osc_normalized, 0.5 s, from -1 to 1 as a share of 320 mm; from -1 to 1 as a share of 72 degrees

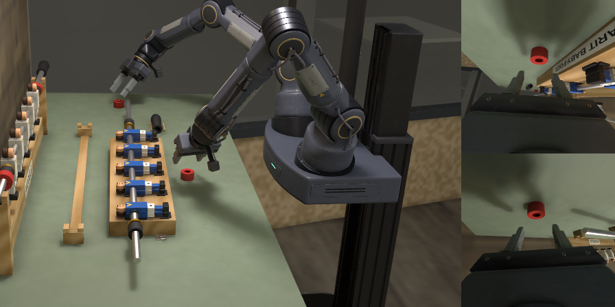R 599 -549 59, 60 35 -72, -50 87 0, 58. L 424 64 61, 17 -68 -72, 97 25 0, 58. Base. Camera 638 1759 779, -18 -91 -38, -98 17 6

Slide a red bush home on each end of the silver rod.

[0.002, -0.005, -0.020, 0.004, -0.008, -0.009, -0.06, -0.002, -0.001, -0.022, -0.004, -0.002, 0.001, -0.05, 0.000, 0.000, 0.000]
